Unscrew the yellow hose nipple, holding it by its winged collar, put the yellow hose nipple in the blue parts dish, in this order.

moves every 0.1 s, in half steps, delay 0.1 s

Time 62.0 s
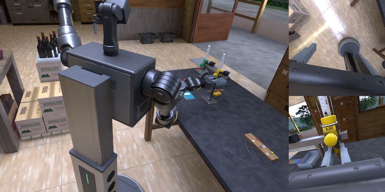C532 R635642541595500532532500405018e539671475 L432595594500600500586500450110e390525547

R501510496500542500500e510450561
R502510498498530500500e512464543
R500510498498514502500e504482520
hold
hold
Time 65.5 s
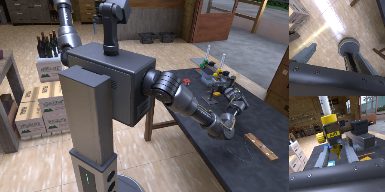C532 R631642544481500598598500519041e603652427 L433595594500600500586500450110e390525547

R496500499498458500500
R498498498498464500500
R496498499498470500500
R494500499500474500500
R498498498500480500460
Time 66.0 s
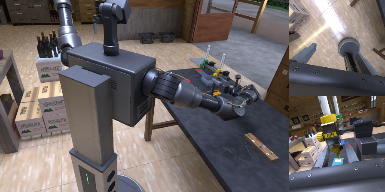C532 R630642543450500587587500550041e614627443 L433595594500600500586500450110e390525547

R500498498500484500500
Re502464534
R500500500500498498500
R498502502500506500500
R498502502500512500500e495548466
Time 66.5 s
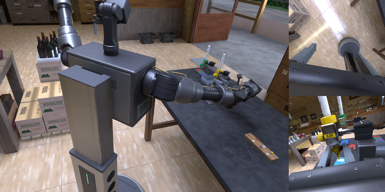C532 R630642543446500584584500554031e615619450 L433595594500600500586500450110e390525547

R498502502498518500500
R500502500500520500500
R502502500500522500500e474586440
R502502502500530500500
R502502502500538500500
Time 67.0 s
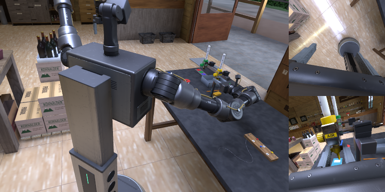C532 R631642543459500591591500541031e612634440 L433595594500600500586500450110e390525547

R504502501502544500500
R504500501502544500500
R504500501500544500500
R504500501500544500500
R504500501502544500500
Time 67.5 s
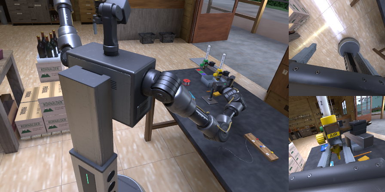C532 R632642544494501600600500506031e599657428 L432595594500600500587500450110e390525547

R504500499502544500500
R504500499500544500500
R504500499500544500500
R504500499500542498500
R504500499500542498500
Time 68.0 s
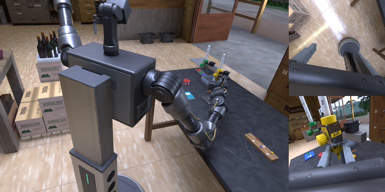C532 R633642543531500595595500469031e584670429 L433595594500600500586500450110e390525547

R503500497500544500500
R503500497500544500500
R503500497500544500500
R503500497500544500500
R503500497500544500500
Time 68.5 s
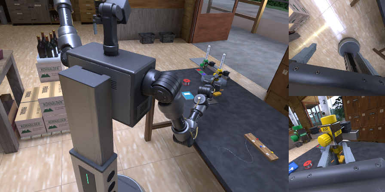C532 R634642543566500575575500434031e561680444 L433595594500600500586500450110e390525547

R503500497500544500500
R503500495500542500500
R503500495500544500500
R503502495500544500500
R503502495500544500500
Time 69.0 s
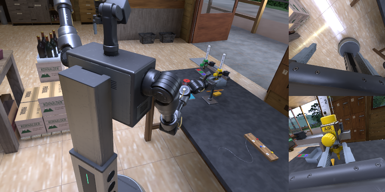C532 R635642542587500550550500413031e547678460 L433595594500600500586500450110e390525547

R501504496500544500500
R501506496500544500500e477454573
R501508496498544502500e496450566
R501506496498538502500e505452560
R499502494500526502500
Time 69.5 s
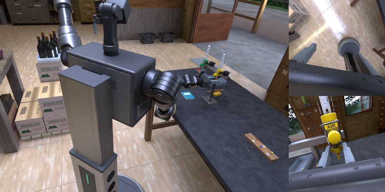C532 R635643541599500516516500401031e540668479 L433595594500600500586500450110e390525547

R499500496500512500500
hold
hold
hold
hold
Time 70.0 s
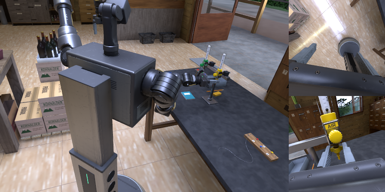C532 R635643541600500508508500400031e540663484 L433595594500600500586500450110e390525547

R498512500
R496522499
R483530498
R467526497e486514485
R442518497e487516480
R431508495e490516482
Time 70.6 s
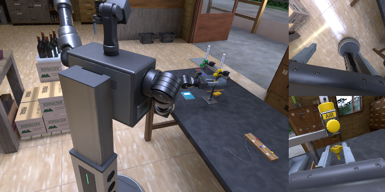C532 R632648540600500508508500400031e538665482 L433595594500600500586500450110e390525547

R450502497e492510490
R477500497e497504497
hold
hold
hold
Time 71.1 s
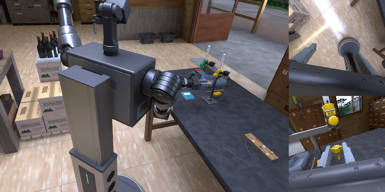C532 R622649539600500508508500400031e537668480 L432595594500600500586500450110e390525547

B501500503
B503500511
B506500524
R499500504 B509500538
L496502501 B512500550
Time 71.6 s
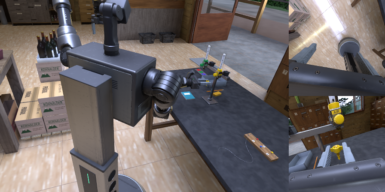C532 R620649545599500511511500401031e536668483 L429595593500600500588500452110e388525546

L494502501 B515501559
R497498503 B517501568
B518501574
R498500500 L498500498 B519501578
B520502581
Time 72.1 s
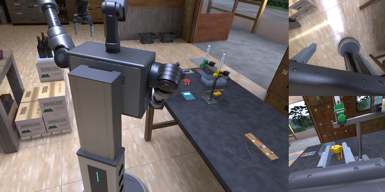C532 R596649584595500532532500405031e528667505 L399595590500600500596500472110e369525534

B520502582
L498500500 B519501577
B518501572
B517501568
B515501559
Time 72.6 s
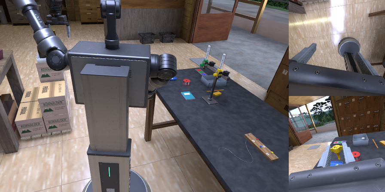C532 R554649625582500557557500418031e510667529 L362595575500600500600500500110e350525513

L502498500 B513501548
B509500536
R504500499 L504498501 B506500524
B503500511
R507500496 L506498501
